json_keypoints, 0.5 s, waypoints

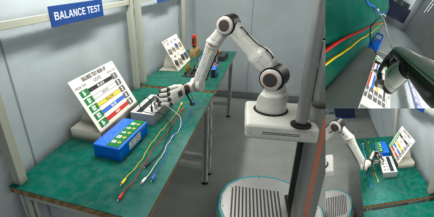R 709 -29 107, 97 9 -21, -8 99 8, 0, tips 24 53 154, 26 77 157, 9 64 89, -14 61 80, -31 59 72. Base. Camera 229 1411 756, 26 -87 -42, -96 -26 -5
{"arm": {"points": [591.8, -40.4, 131.5, 709.4, -39.4, 105.8, 707.9, -19.5, 107.3], "thumb": [24.1, 52.7, 154.2], "index": [26.1, 77.4, 156.6], "middle": [9.4, 64.3, 88.6], "ring": [-14.2, 60.5, 79.9], "little": [-31.0, 59.2, 72.1]}, "base": [0.0, 0.0, 0.000]}

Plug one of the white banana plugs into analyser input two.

{"arm": {"points": [593.0, -41.4, 130.9, 710.3, -40.4, 103.8, 708.8, -20.3, 105.5], "thumb": [26.4, 66.5, 147.9], "index": [28.7, 63.6, 148.4], "ring": [-14.8, 60.2, 80.0], "little": [-30.3, 58.8, 72.4]}}
